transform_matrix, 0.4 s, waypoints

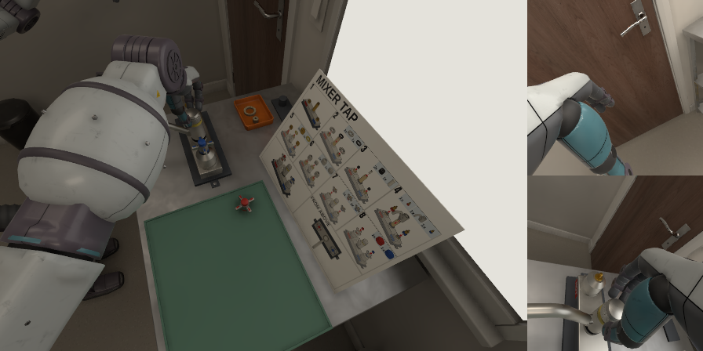R 723 -99 145, 2 -1 -100, 52 85 0, 41, tips 21 27 153, 34 88 154, 9 88 154. L 705 475 204, 0 0 -100, -100 0 0, 119, tips 22 14 152, 30 -130 154, 6 -130 154. Base. Camera 691 -611 618, 23 47 -85, 91 -41 2
right matrix: -0.852 0.523 0.018 0.723 0.523 0.852 -0.006 -0.099 -0.019 0.004 -1.000 0.145; gripper: 0.041; thumb: 0.021 0.027 0.153; index: 0.034 0.088 0.154; middle: 0.009 0.088 0.154
left matrix: 0.001 -1.000 0.000 0.705 -1.000 -0.001 -0.001 0.475 0.001 0.000 -1.000 0.204; gripper: 0.119; thumb: 0.022 0.014 0.152; index: 0.030 -0.130 0.154; middle: 0.006 -0.130 0.154
base: 0.000 0.000 0.000

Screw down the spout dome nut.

right matrix: -0.991 -0.132 0.009 0.724 -0.132 0.991 0.001 -0.099 -0.009 -0.001 -1.000 0.145
left matrix: 0.001 -1.000 -0.001 0.705 -1.000 -0.001 -0.001 0.475 0.001 0.001 -1.000 0.203
